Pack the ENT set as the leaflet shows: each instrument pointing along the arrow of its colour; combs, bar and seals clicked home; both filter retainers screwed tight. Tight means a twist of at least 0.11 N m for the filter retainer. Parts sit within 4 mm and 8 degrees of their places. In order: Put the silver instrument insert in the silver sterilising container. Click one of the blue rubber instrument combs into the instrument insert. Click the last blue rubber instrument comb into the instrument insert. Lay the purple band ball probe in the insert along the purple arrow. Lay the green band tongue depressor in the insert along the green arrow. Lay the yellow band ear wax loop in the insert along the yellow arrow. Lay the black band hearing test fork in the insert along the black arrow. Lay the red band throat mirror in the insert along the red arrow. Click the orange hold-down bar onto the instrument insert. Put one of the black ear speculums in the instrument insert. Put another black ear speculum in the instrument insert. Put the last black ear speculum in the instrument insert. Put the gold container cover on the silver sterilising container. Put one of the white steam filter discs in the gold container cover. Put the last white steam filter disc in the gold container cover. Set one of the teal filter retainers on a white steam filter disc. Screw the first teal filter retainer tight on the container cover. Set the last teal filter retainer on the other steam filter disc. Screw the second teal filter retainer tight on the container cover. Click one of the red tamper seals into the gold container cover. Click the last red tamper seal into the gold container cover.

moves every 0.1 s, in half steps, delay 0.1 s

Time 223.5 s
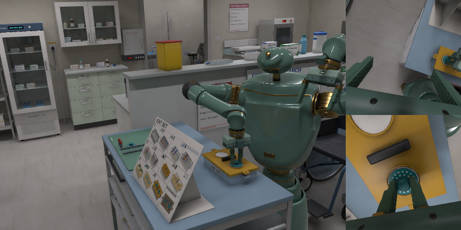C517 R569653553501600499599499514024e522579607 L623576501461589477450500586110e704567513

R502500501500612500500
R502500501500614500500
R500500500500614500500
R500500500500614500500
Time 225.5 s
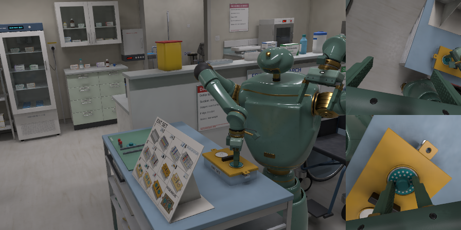C517 R569654553501600500475500403033e537558604 L623576501461589477450500586110e704567513

R500500503500396500500
R500500503500388500500
R500500503500388500500
R499500502500388500500
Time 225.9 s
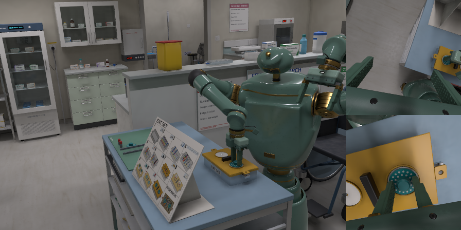C517 R569653554501600499547499412033e530565606 L623576501461589477450500586110e704567513

R499500502500386500500
R500500500500386500500
R502500501502388501500
R500500503502388501500
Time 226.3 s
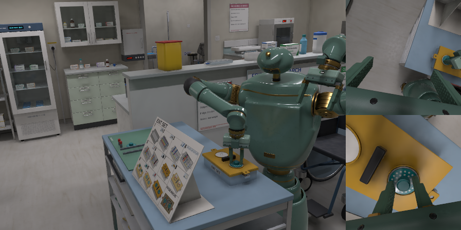C517 R569653553501600499597499474033e524574607 L623576501461589477450500586110e704567513

R499500502500388500500
R500500500500388500500
R500500500500388500500
R500500500500386500500
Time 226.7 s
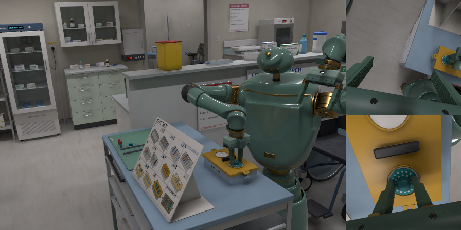C517 R568653553501600499585499553033e521583607 L623576501461589477450500586110e704567513

R500500500500386500500
R500498500500386500500
R500498500499388502500
R500500500499388502500
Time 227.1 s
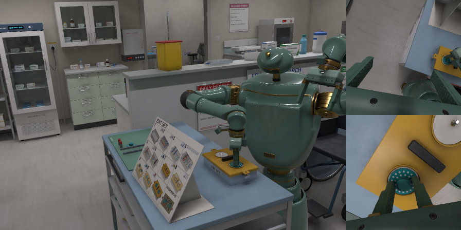C517 R568653553501600499519500598033e520591607 L623576501461589477450500586110e704567513

R500500500500390500500
R500500500500406500500
R502500501500428500484
R502500501500458500500
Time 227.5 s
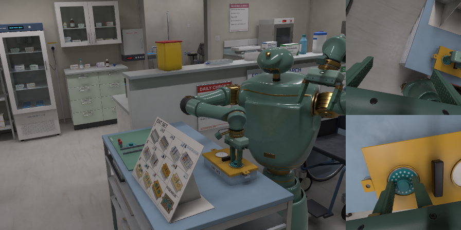C517 R568653553501600499449502586033e519598607 L623576501461589477450500586110e704567513

hold
R502500501499498502500
hold
R502500501500500500490
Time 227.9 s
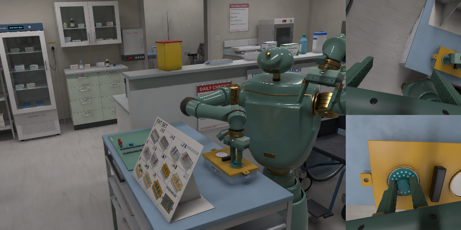C517 R568653553501600499439502579024e519600607 L623576501461589477450500586110e704567513

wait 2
R502500501500526500500
R502500501500556500500
R502500501500582500500
R502500501500598500500
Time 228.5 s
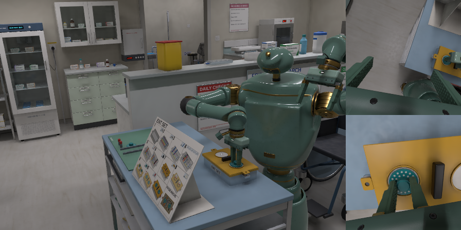C517 R568653553501600499455501589024e519598607 L623576501461589477450500586110e704567513

R502500501500606500500
R502500501500608500500
R502500501500608500500
R502500501500608500500
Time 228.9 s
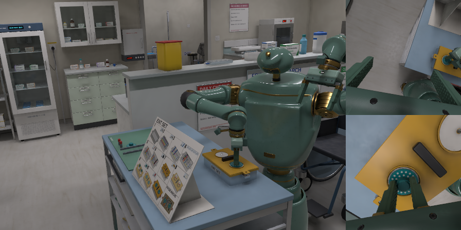C517 R568653553501600499526501596024e520590607 L623576501461589477450500586110e704567513

R500498500498606499500
R500498500498606499500
R500498500500608500500
R502498501499608502500
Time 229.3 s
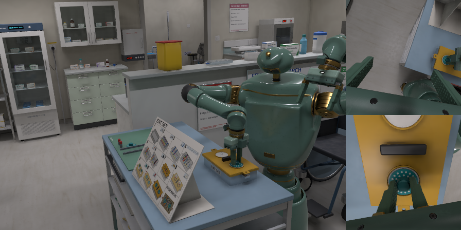C517 R568653553501600499587499550024e522582607 L623576501461589477450500586110e704567513

R502498501499608502500
R500498500500608500500
R500498500500608500500
R500498500499608502500
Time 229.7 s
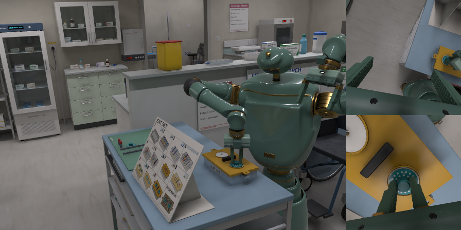C517 R569653554501600500597499474024e525574606 L623576501461589477450500586110e704567513

R500498500499608502500
R500498500500604500500
R500498500500576500500
R499498502499548502500
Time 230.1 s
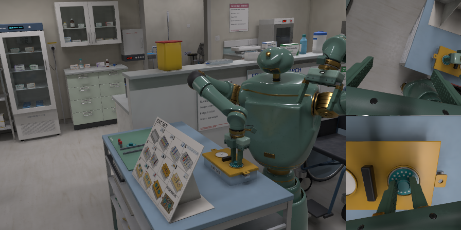C517 R569654553501600500551499414024e530566606 L624576501461589477450500586110e704567513

R499498502499522502500
hold
hold
R500498500500520500500
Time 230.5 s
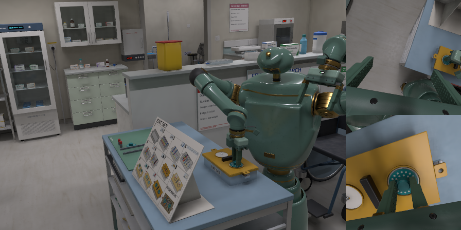C517 R569654553501600500531499405024e532564605 L624576501461589477450500586110e704567513

R500498500500538500500
R500498500500532500500
hold
hold
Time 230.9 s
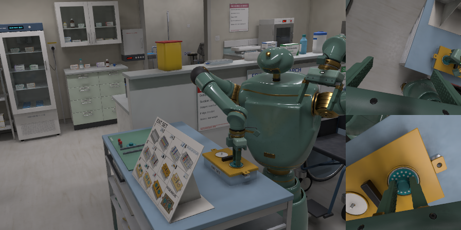C517 R569654553501600500514500401024e533562605 L624576501461589477450500586110e704567513

R499498502500500500510
hold
hold
hold
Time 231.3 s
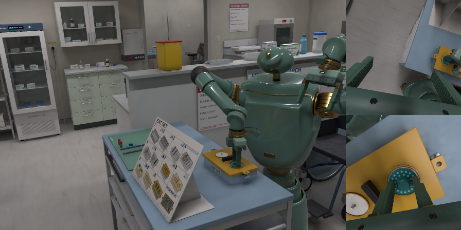C517 R569654553501600500513500401034e533562605 L623576501461589477450500586110e704567513

hold
hold
Re486518501
R502500501e468546502
Re456564503
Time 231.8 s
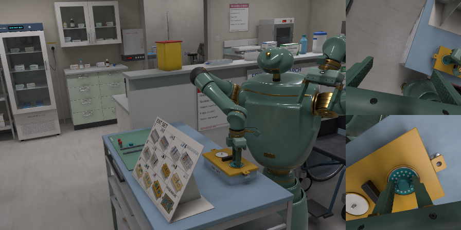C517 R569653553501600500513500401034e532563605 L624576501461589477450500586110e704567513

Re458574504
R502502501e465578502
Re469582503
Re477578502
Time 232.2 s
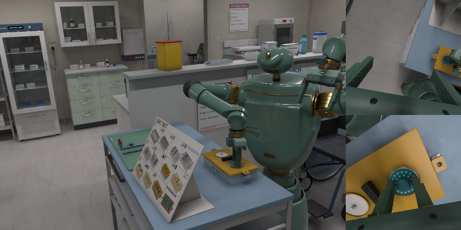C517 R569653553501600500513499401034e524577606 L623576501461589477450500586110e704567513

Re486554501
hold
hold
hold
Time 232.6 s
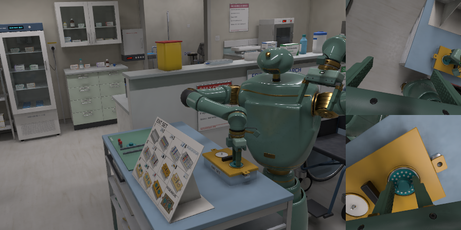C517 R569654553501600499513499401034e520589607 L623576501461589477450500586110e704567513

R500500503
R499494502
R500476500
R492458507
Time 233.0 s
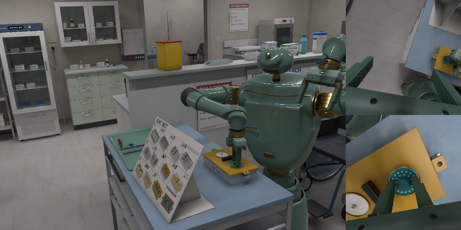C517 R569653553501600499513499401034e520588607 L623576501461589477450500586110e704567513

R469448526500494500500
R437450549502488501500
R412470565502484501500e448500589
R398490575502482501500
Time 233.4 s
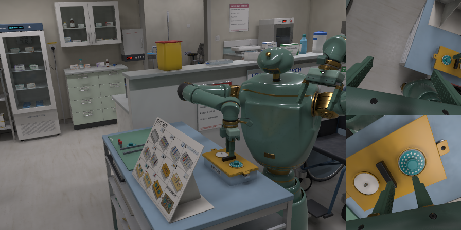C517 R560643560500600499518499402034e516582615 L623576501461589477450500586110e704567513

R393502581502478501500
R393502581502476501500
R395502579502476501500
R395502579502474501500
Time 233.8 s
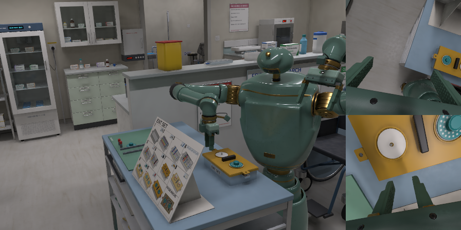C517 R538643576500600499533499406034e506586638 L623576501461589477450500586110e704567513

R395500579500472503500
R395500579502472504500
R396502581502472504500
R395502579500470503500
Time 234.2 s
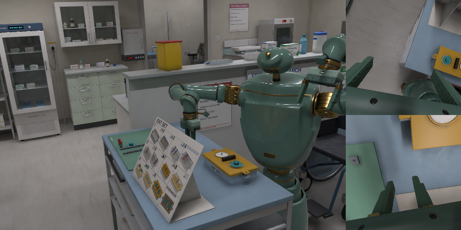C517 R517643592498600498551499414034e505591662 L623576501461589477450500586110e704567513

R395502579500470503500
R396502578500470503500
R397502579500470503500
R397502579500472503500
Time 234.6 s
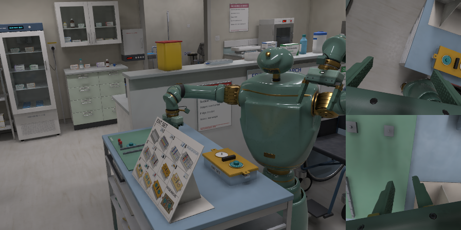C517 R495643608497600497568499427034e508596679 L623576501461589477450500586110e704567513

R396502578499472502500
R396502578499472502500
R396500578499472502500
R396500578500474503500
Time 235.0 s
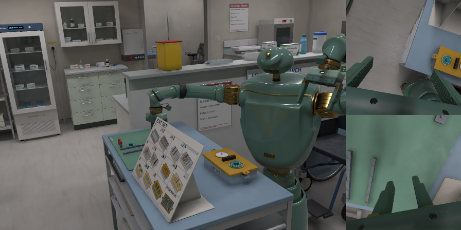C517 R474643624497600495582499442034e512597688 L623576501461589477450500586110e704567513

R395502579500476503500
R395502579500478503500
R395500579497478503500
R399508578497480503500
